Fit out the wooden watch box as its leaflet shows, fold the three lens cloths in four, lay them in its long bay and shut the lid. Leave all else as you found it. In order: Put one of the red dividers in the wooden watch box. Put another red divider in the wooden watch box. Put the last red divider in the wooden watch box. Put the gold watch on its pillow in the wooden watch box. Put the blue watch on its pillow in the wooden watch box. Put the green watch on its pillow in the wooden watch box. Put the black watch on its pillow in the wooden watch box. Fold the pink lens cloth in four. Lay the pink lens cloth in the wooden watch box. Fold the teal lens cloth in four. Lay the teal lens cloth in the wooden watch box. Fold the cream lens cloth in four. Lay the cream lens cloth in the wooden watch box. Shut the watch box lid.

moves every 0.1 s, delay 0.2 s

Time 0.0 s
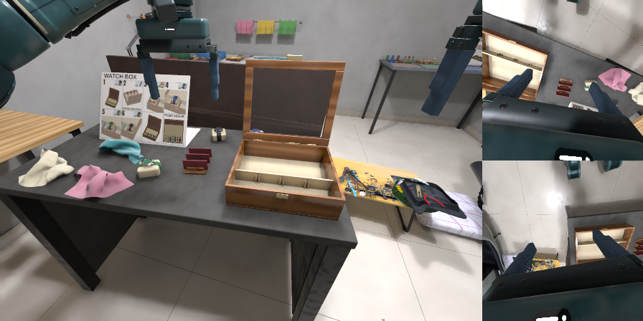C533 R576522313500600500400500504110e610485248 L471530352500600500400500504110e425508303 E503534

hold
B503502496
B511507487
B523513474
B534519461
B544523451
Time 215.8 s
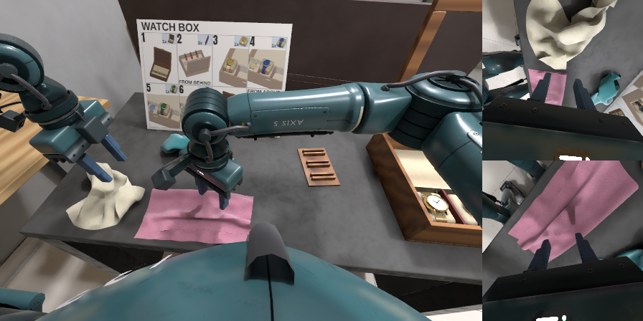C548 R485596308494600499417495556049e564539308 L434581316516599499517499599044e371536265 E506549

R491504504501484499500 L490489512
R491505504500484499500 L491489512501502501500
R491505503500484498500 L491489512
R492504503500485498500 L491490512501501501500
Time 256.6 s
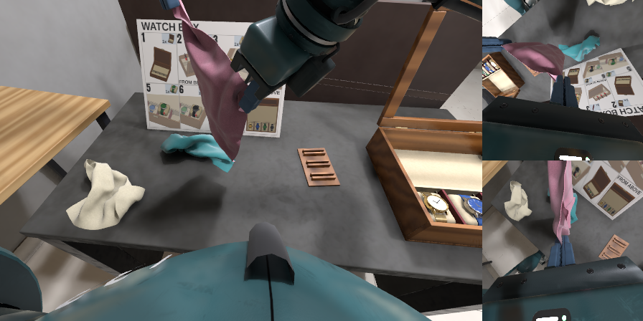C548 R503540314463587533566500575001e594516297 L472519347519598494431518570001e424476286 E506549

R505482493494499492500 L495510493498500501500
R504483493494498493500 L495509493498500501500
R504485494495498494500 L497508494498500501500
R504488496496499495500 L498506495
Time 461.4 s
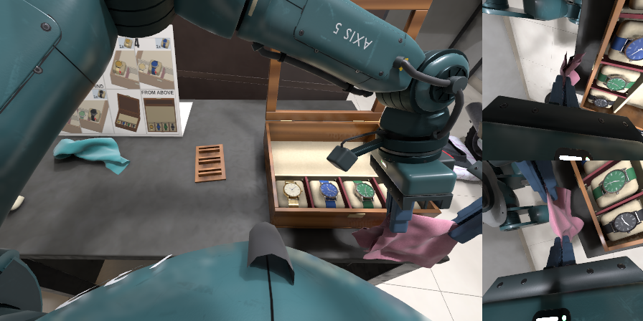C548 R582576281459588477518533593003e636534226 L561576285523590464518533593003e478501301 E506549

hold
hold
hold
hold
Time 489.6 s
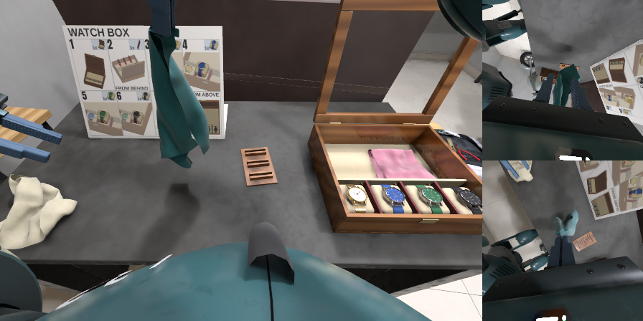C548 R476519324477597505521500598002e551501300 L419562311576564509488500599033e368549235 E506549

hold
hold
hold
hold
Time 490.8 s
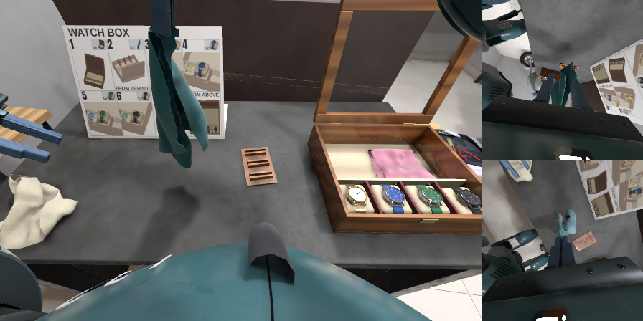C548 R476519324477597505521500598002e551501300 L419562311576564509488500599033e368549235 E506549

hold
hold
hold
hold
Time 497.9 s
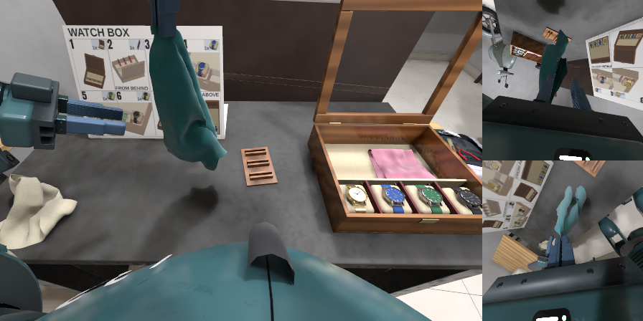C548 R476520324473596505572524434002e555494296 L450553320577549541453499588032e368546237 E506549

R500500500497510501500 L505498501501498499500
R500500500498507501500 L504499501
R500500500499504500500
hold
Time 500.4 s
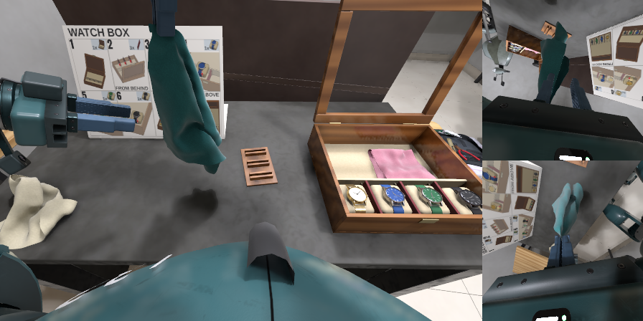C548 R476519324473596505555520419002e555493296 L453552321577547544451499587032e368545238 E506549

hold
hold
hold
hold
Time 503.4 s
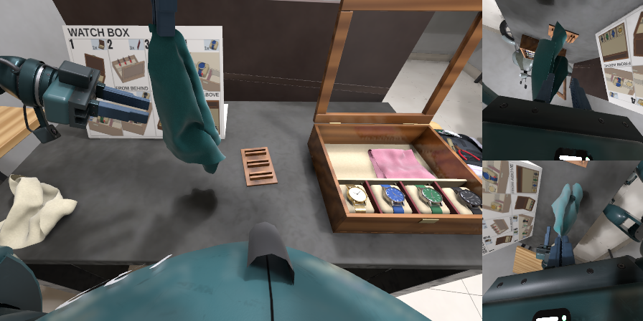C548 R476519324473596505555520419002e555493296 L456555330586547521476499597032e368534255 E506549

L502503506500505500500
L501501503
hold
L500500500500500500500
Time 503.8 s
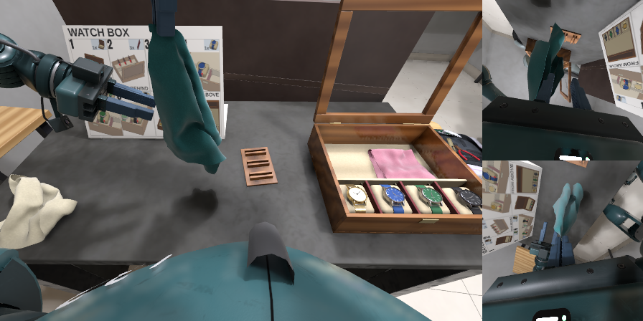C548 R476519324473596505555520419002e555493296 L457557334587547512486499599032e370529263 E506549

hold
L500500500
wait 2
L500499501500502500500
L499497503500505500500
L499495505500509500500
L499494507500512500500
L498494508500513500500
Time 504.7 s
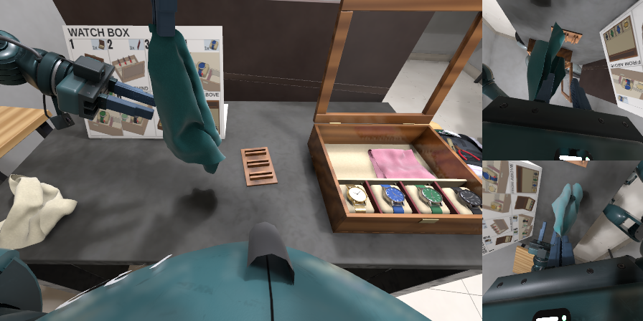C548 R476519324473596505555520419002e555493296 L457556335588547509490500599032e371528265 E506549

L498492508500513500500
L499492508500513500500
L499493508500514500500
L498494507500512500500e515489521
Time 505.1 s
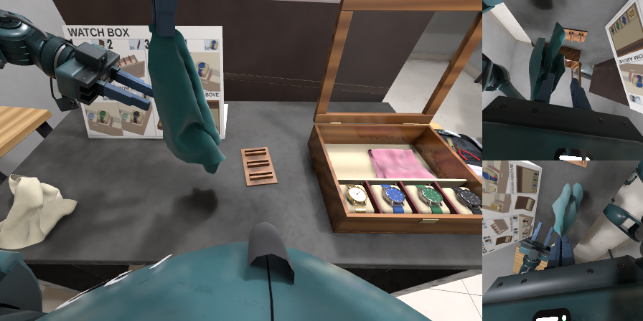C548 R476519324473596505555520419002e555493296 L456553338588547493508499600032e376524274 E506549

L498495505500508500500e511493515
L499497503500504500500e506497508
R500500500 L500500501
hold
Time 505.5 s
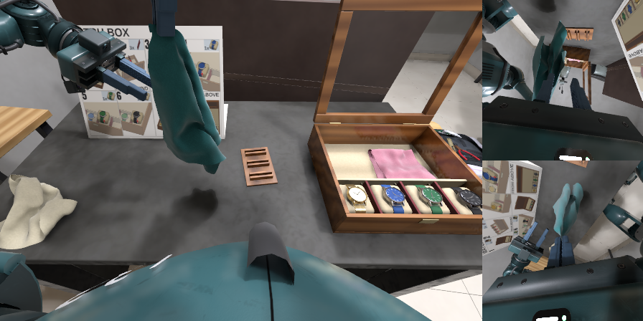C548 R476519324473596505555520419002e555493296 L456550341586547478525499597032e381521283 E506549

hold
hold
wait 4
L503503499498497500500
L506507497496494500503
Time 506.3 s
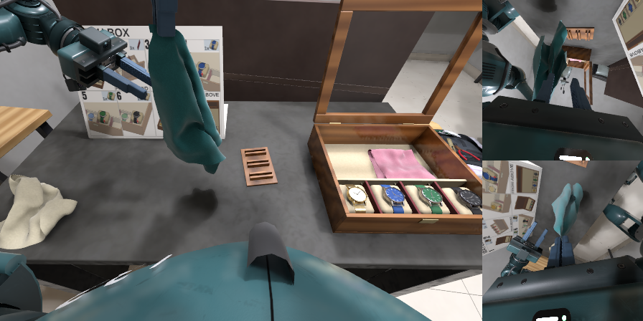C548 R476520324473596505555520419002e556493296 L456550341585547477526500597032e382521284 E506549

L508511496494491499500
L510514495493488498497
L511515494492487498500
L511514494492488499496
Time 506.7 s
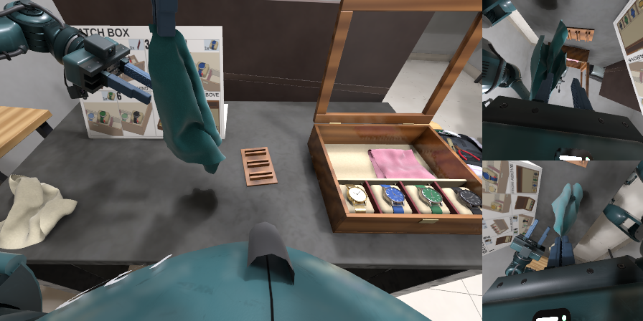C548 R476520324473596505555520419002e556493296 L458553340587545482518505598035e380522282 E506549

L510513495493489499500
L510512496493490498500
L510511497494492498500
L509510498495494498500
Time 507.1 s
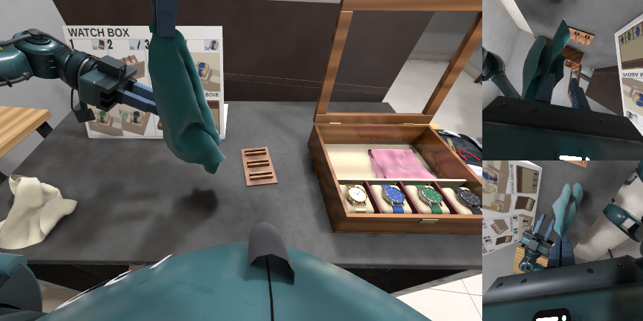C548 R476520324473596505555520419002e555493296 L463559338591542493501516599030e377525277 E506549

L508508499496496499500
L507507499496497499503
L506505499497497499500
L504504499498498499495
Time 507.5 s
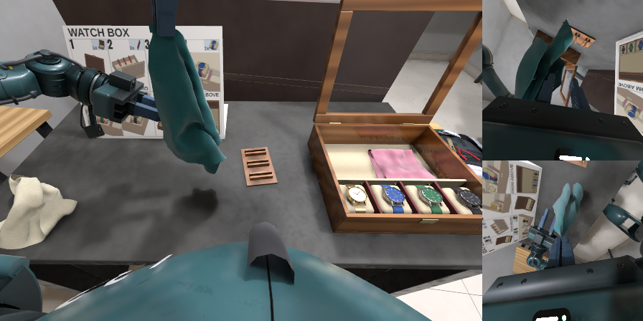C548 R476520324473596505555520419002e556493296 L467563337592539499492523597030e376527276 E506549

L502502500
hold
hold
hold
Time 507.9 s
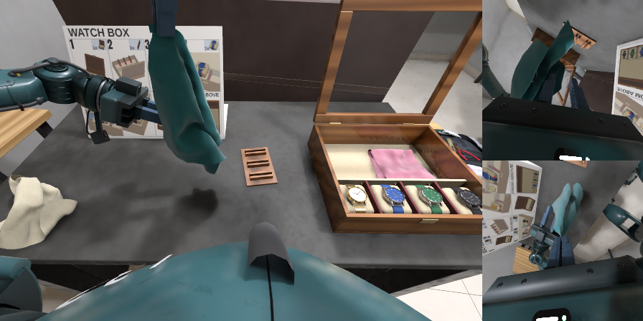C548 R476520324473596505555520419002e556493296 L469565336593538500489527596028e376527277 E506549

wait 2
L502501500
L504502500
L507503500
L508503500
L509504500
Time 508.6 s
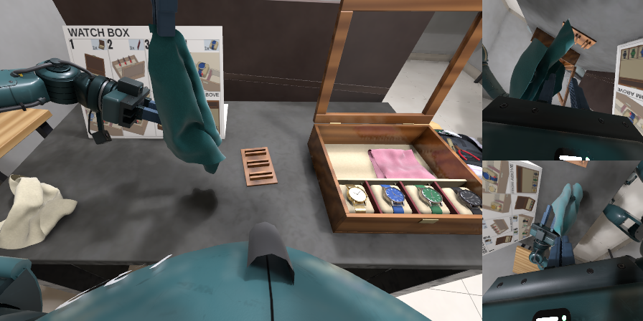C548 R476520324473596505555520419002e555493296 L469566337593538500489527596028e377527277 E506549

L509504500
L508504500
L508504500
L507503501
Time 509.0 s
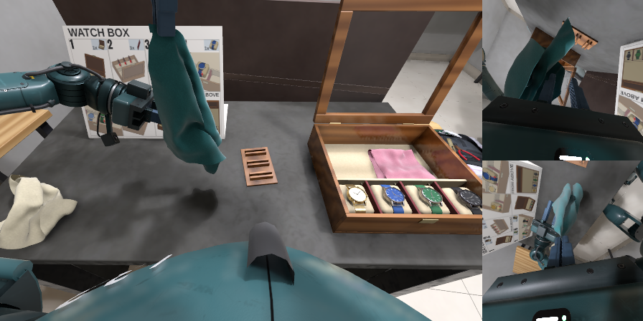C548 R476520324473596505555520419002e555493296 L473567337593538500489527596028e378527280 E506549

L504502500
L501501500
L500500500
hold
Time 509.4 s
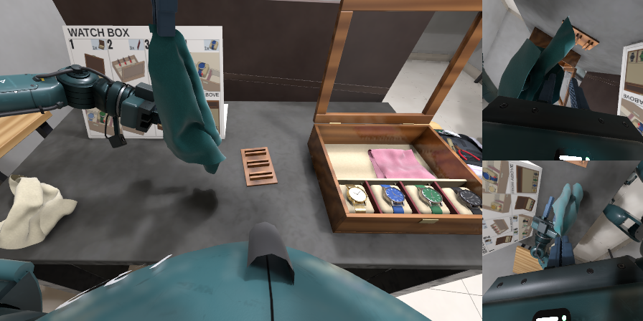C548 R476520324473596505555520419002e555493296 L476568337593538500489527596028e379527281 E506549

hold
L501500500500500500486
L502500500500500500472
L502500499
L502500499
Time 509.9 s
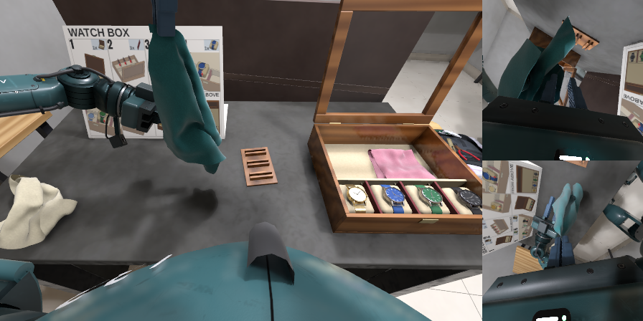C548 R476520324473596505555520419002e555493296 L476568337593538500489527596018e379527282 E506549

hold
hold
hold
hold
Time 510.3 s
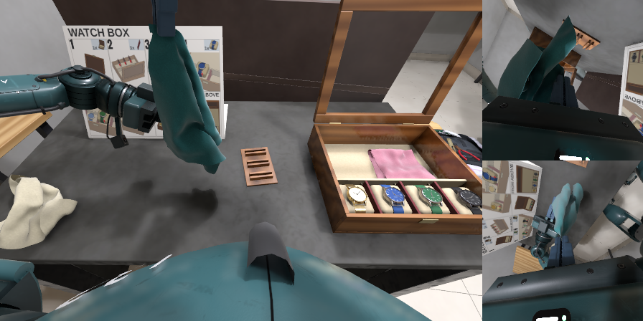C548 R476520324473596505555520419002e555493296 L477568337593538500489527596001e379527282 E506549

hold
hold
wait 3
R501500500501496500500 L498499500501501501500
R501501500502492500500 L496498499503502502500
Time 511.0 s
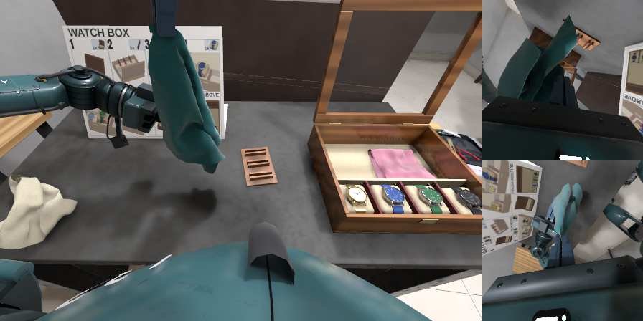C548 R476520324473596505555520419002e556493296 L477568337593538500489527596001e379527282 E506549

R501502500503487499500 L493498499505502503500
R501503500504484499500 L492497499507503504500
R501503500505483499500 L491497498507504505500
R502503500505483499500 L491497498507504505500
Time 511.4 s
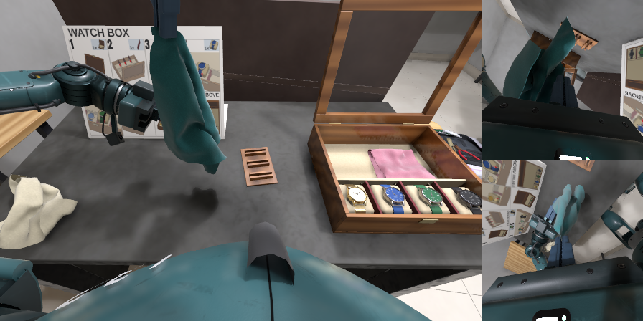C548 R476520324473596505566522428002e556494296 L475568336591541500491521597001e379526281 E506549

R502503500504483499500 L491497498507503504500
R502504500504483499500 L491497499507503504500
R501503500504482499500 L491497499507504504500e498494495
R501503500505482499500 L492496499507504505500
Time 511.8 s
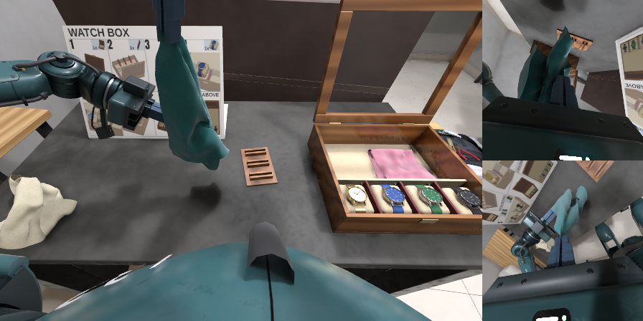C548 R477522324473596505582525449002e557496297 L471566335588547500495510599001e377525278 E506549

R502503500505483500500 L492496499506503505500
R503504500504483500500 L491496498504502505500
R503504499504482499500 L491496497502501505500
R503504499504482499500 L491495497501500506500
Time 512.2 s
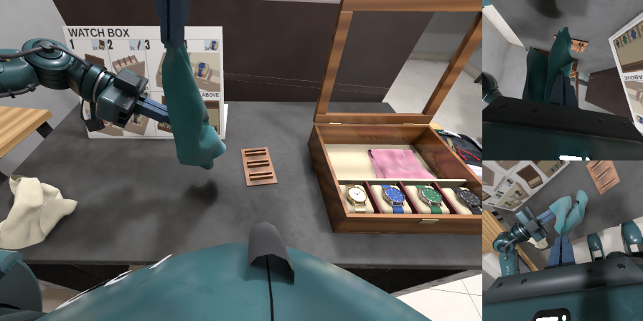C548 R478523324473596505592528474002e558498299 L467565335585553500500501600001e377523276 E506549

R503504499504483499500 L491495497501501506500e498501496
R504504500504483499500 L491494497501501506500e497502495
R503503499505483499500 L491495497500500506500
R504503499504483499500 L491494497500500506500
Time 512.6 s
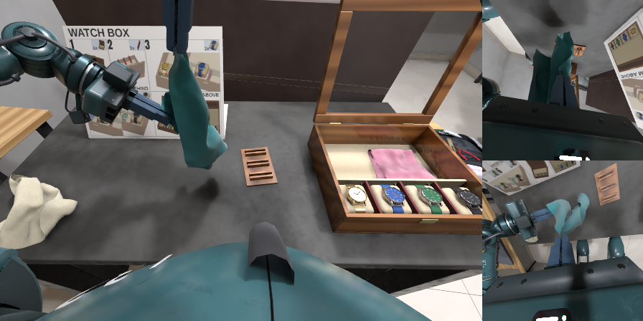C548 R479525324473596503596527500002e559500300 L463563334580560500501499600001e375522274 E506549

R504504499504482498500 L491494497500500506500
R504505499504482498500 L491494497500500506500
R503504499504483499500 L491494497500500506500
R504504500504483499500 L491493496500500507500
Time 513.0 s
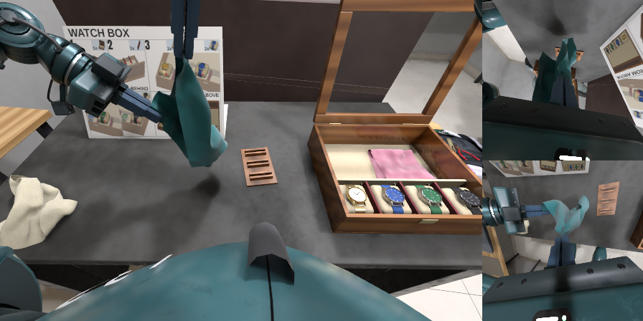C548 R481527323474597503593524527002e560502301 L459560332574567500500500600001e375522272 E506549

R505505499504482499500 L491492496501500507500
R505505498504482499500 L491491495501501508500
R506505498504483499500 L490491494500501509500
R506506499503483499500 L490490494500501509500
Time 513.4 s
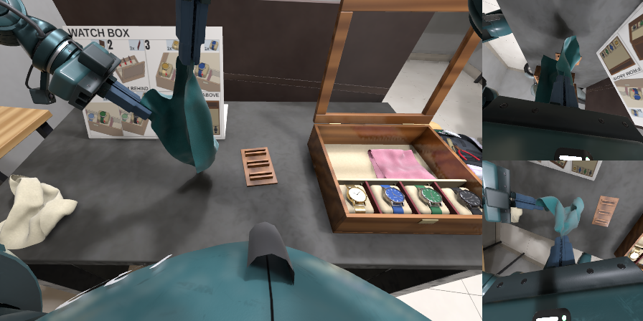C548 R483529323475597502583520552002e562504302 L455557331567574500500499600001e374520270 E506549

R505506499503482499500 L490490495501500508500
R505505499504482498500 L490490495501500509500
R506505499504483498500 L490490494500501509500
R506506499503483499500 L490489494500501509500
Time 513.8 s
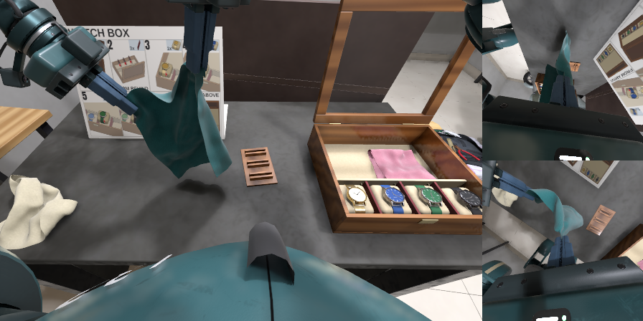C548 R485531323476597501567516573002e564507303 L451553328557582501501499600001e374518269 E506549

R506506499503482499500 L490489495501500509500
R506506498504482499500 L490488494501500509500
R506506498504483499500 L491488493500501509500
R506507499503483499500 L491488494500501510500
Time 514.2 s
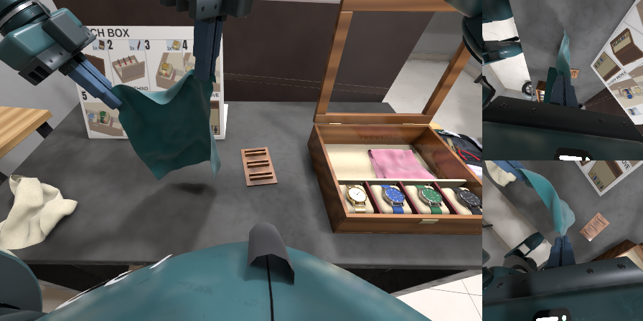C548 R487534322478597500546510588002e566509303 L446548326545589501502498600001e375515269 E506549

R506507499503482499500 L491487494500501510500
R505507499503482500500 L491487493500501510500
R505506499503484500500 L492488494501500509500e505487498
R505506499503486499500 L493490495501500508500
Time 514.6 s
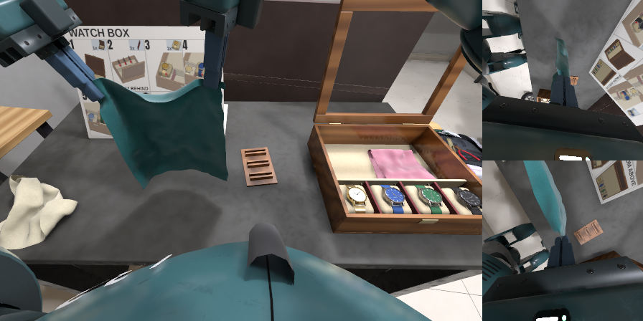C548 R490536321479598500521505598002e568512304 L442543323532595500503499600001e377511269 E506549

R504504499502489499500 L494492496500501506500
R503503499501492500500 L496494497500501504500
R502502500501495500500 L498497499500500502500
hold
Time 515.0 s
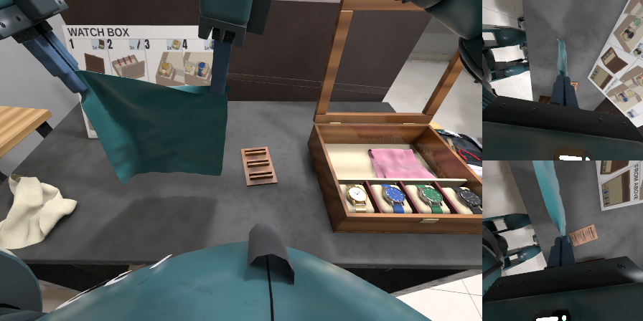C548 R492538321479598500503501600002e569514305 L440538321522598500504499600001e378506268 E506549

hold
hold
L500500500
hold
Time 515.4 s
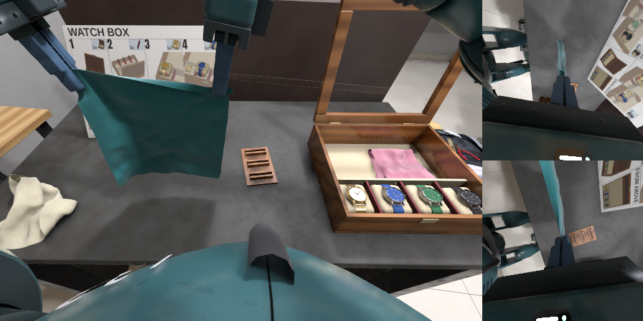C548 R492539321479598500500500600002e570515305 L439538320521598500504499600001e379505268 E506549

hold
hold
hold
hold
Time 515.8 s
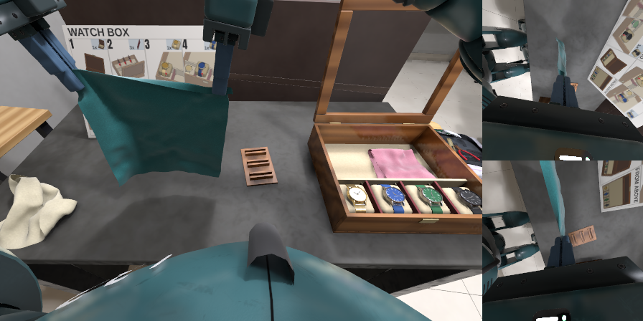C548 R492539321479598500500500600002e570515305 L439538320521598500504499600001e379506268 E506549

hold
hold
hold
hold
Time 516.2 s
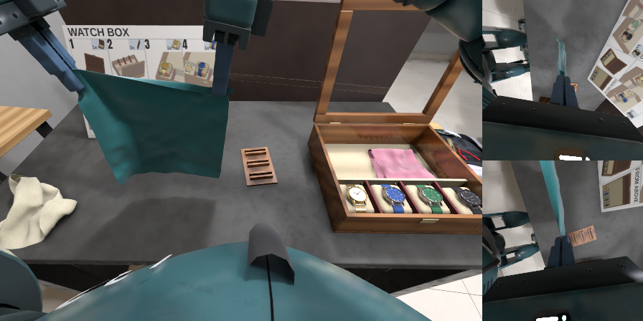C548 R492539321479598500500500600002e570515305 L439538320521598500504499600001e379506268 E506549

hold
hold
hold
hold
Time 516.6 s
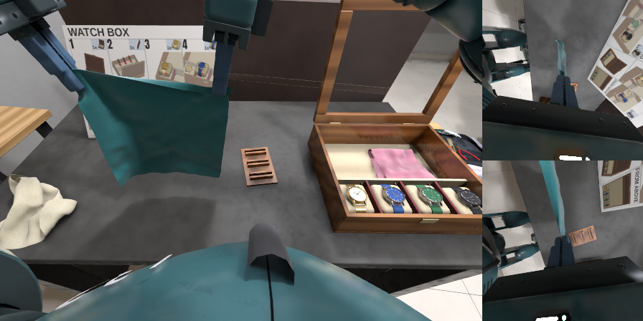C548 R492539321479598500500500600002e570515305 L439538320521598500504499600001e379506268 E506549

hold
hold
hold
R500500497 L500501498
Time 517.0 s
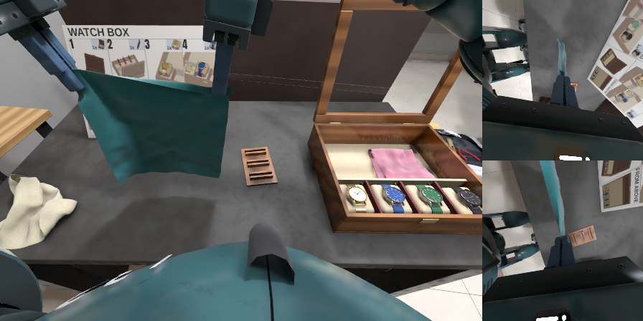C548 R492539321479598500500500600002e570515305 L439538320521598500504499600001e379506268 E506549

R499501495 L499501495
R499502493 L499501492
R500502491 L499502491
R500502490 L499503490
R500503490 L499503490
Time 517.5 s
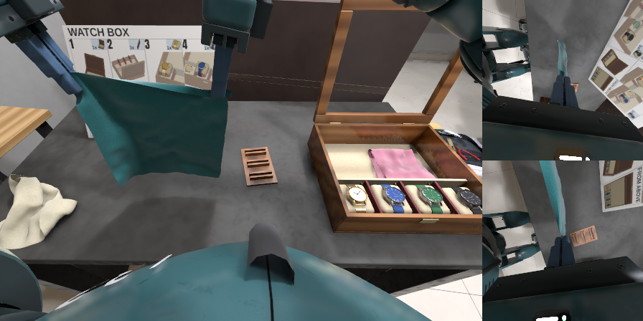C548 R492539319479598500500500600002e570515305 L439538319521598500504499600001e378507267 E506549

R499503490 L498503490
R500503490 L498503490
R500502490 L498502490
R500502490 L499502490
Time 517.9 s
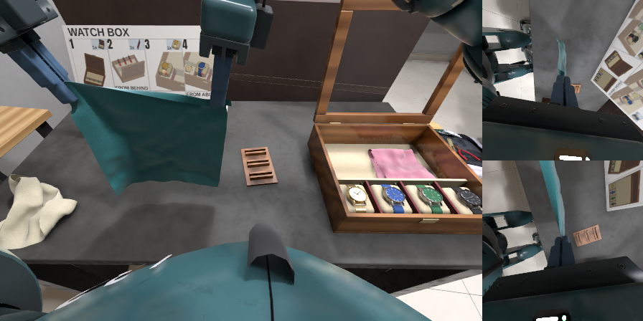C548 R492540315479598500500500600002e571515304 L439540314521598500504499600001e376509265 E506549

R500503490 L499503490
R500503490 L499503490
R500503490 L499502491
R499503490 L499502491
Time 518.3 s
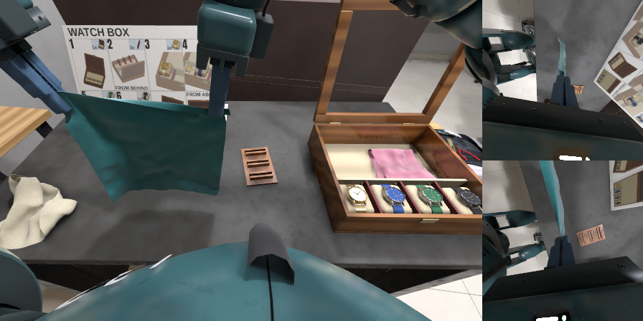C548 R492541311479598500500500600002e572515304 L438541310521598500504499600001e374512263 E506549

R499503491 L498503491
R500503492 L498504491
R500504493 L499504493
R500505495 L500505495
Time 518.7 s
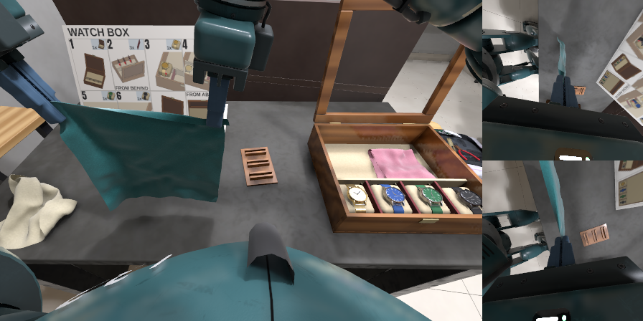C548 R491543306479598500500500600002e572516304 L438542306521598500504499600001e373515261 E506549

R500506496 L500505496
R501505496 L499505496
R501505495 L499505495
R500506496 L499506496
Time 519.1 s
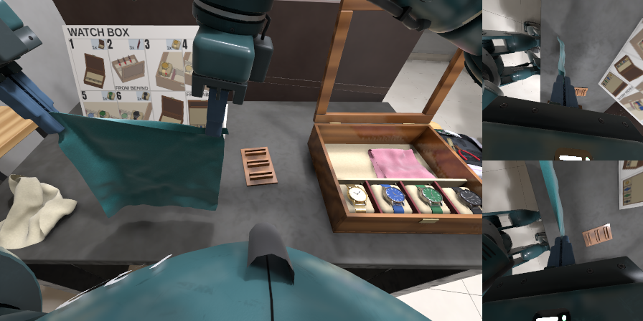C548 R491545304479598500500500600002e573516305 L438544303521598500504499600001e372517260 E506549

R500506496 L500506496
R500506496 L500506496
R501506497 L500506497
R501507498 L499507498
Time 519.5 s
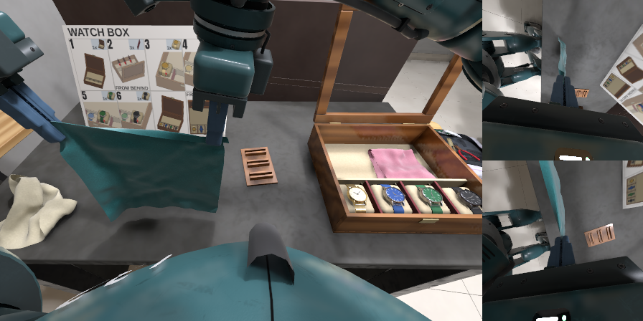C548 R491547302479598499500501600002e573517305 L438546302521598500504499600001e371519259 E506549

R500508498 L499508498
R500508498 L500507499
R501508499 L500507499
R501508500 L500508499
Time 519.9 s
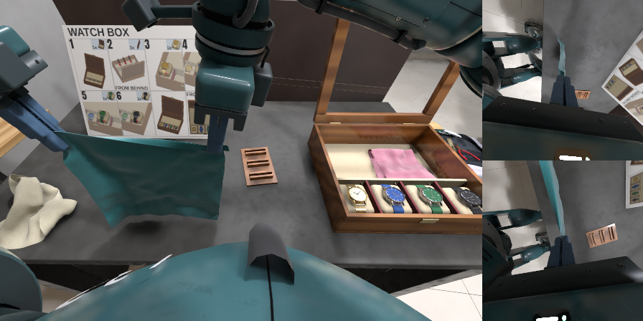C548 R491550301479598500500500600002e574519305 L438550300521598500504499600001e370521258 E506549

R500508500 L499509500
R500509501 L499508502
R501509502 L500508502
R501509503 L500509503
